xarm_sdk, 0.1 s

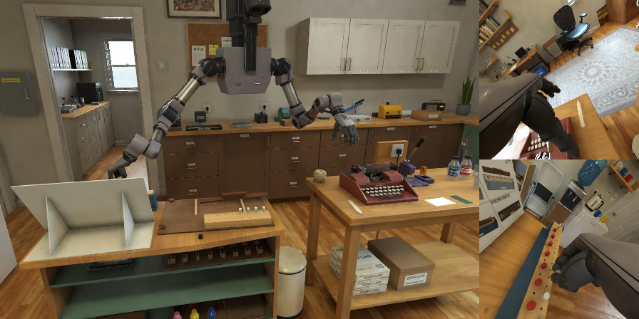R 309 -733 970, -2 0 -100, -34 -94 1, 3, tips 15 38 124, 21 55 125, 5 56 125, -12 42 56, -28 40 51. L 488 350 1125, 0 0 -100, -100 0 0, 96, tips 15 12 123, 26 -105 124, 5 -106 125, -16 -106 122, -40 -102 103. Base. Camera 1654 -631 1478, -90 33 -30, 35 94 -1
right.set_servo_cartesian([309.3, -733.0, 969.7, 179.3, 1.0, -20.0])
right.set_gripper_position(27)
right.move_thumb(15.4, 37.5, 123.6)
right.move_index(21.1, 54.6, 125.1)
right.move_middle(5.0, 56.5, 124.7)
right.move_ring(-11.7, 42.3, 55.9)
right.move_little(-27.7, 39.8, 50.9)
left.set_servo_cartesian([487.8, 349.9, 1125.2, -179.9, -0.1, -89.9])
left.set_gripper_position(850)
left.move_thumb(15.0, 12.0, 123.1)
left.move_index(25.9, -105.4, 124.4)
left.move_middle(5.0, -106.2, 125.3)
left.move_ring(-16.1, -106.4, 121.7)
left.move_little(-39.7, -102.0, 103.2)
base.move(0.0, 0.0, 0.0)

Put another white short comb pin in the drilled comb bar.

right.set_servo_cartesian([311.1, -731.9, 949.9, 178.1, 2.8, -20.0])
right.set_gripper_position(0)
right.move_thumb(15.8, 46.9, 120.2)
right.move_index(20.1, 48.8, 123.0)
right.move_middle(5.0, 50.6, 121.9)
right.move_ring(-11.6, 42.3, 55.8)
right.move_little(-27.5, 39.9, 50.9)
left.set_servo_cartesian([488.1, 350.3, 1125.5, -179.9, -0.1, -90.0])
base.move(-0.1, 0.0, 0.0)
